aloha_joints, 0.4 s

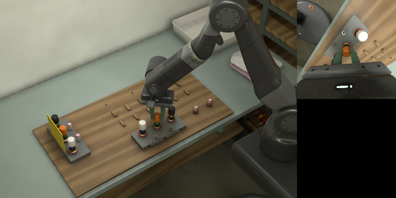R joints -47 41 98 0 41 91, 410 279 875, 0 0 -100, 70 72 0, 25. Torso joints 465. Base. Camera -524 936 2091, 59 -39 -70, -55 -83 0
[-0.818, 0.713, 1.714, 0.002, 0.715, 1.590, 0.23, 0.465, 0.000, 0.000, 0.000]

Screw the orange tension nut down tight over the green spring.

[-0.819, 0.713, 1.712, 0.002, 0.716, 2.487, 0.13, 0.465, 0.000, 0.000, 0.000]
